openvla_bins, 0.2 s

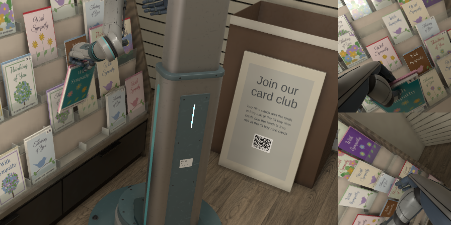R -80 -427 1764, -95 19 -26, -26 1 96, 93, tips 15 -10 122, 21 103 119, 4 105 123, -13 105 119, -28 101 98. L -299 -162 1607, -25 58 77, 76 61 -22, 9, tips 14 -34 122, 20 -58 122, 6 -58 123, -9 -32 78, -19 -32 70. Camera 1307, 10 -88 -46

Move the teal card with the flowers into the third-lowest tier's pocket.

128 128 128 128 128 128 255 128 128 128 128 128 128 128 128 128 128 128 128 128 128 128 126 94 114 129 127 129 0 129 126 128 128 128 128 128 129 128 128 128 128 128 128 128
